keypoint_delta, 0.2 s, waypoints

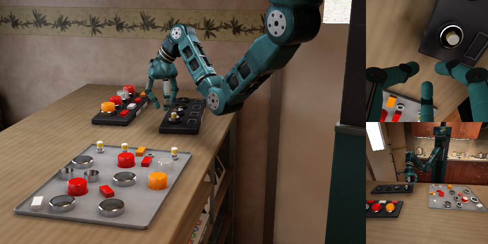R -66 460 1582, 1 100 -3, 96 -2 -27, 27, tips 0 -22 153, 19 11 152, -19 11 153. Base. Camera 1405, 0 31 95, 100 1 0

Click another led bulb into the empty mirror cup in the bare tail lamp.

R470500450495500500505500500t500500500i500500500m500500500 B500500500
